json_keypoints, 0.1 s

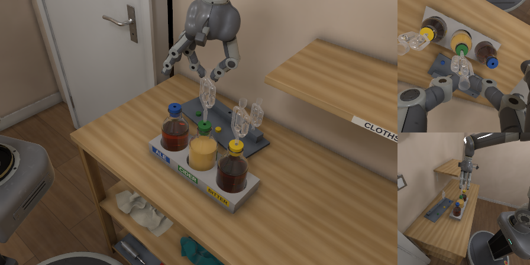R 407 -382 355, 9 5 -99, 7 100 5, 9, tips 0 -17 175, 30 96 176, 0 16 177, -30 94 176. Base. Camera -238 -528 754, 72 18 -67, 27 -96 3
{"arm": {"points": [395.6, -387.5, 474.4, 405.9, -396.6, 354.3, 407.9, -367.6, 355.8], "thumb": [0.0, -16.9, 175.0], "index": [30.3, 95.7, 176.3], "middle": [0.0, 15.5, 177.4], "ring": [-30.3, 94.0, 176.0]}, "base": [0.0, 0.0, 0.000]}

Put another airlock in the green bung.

{"arm": {"points": [396.2, -387.4, 474.6, 406.6, -392.0, 354.7, 407.9, -372.1, 355.7], "thumb": [0.0, 7.4, 163.1], "index": [30.3, 95.6, 176.4], "middle": [0.0, -22.4, 156.4], "ring": [-30.3, 94.0, 175.9]}, "base": [-0.1, 0.0, 0.000]}
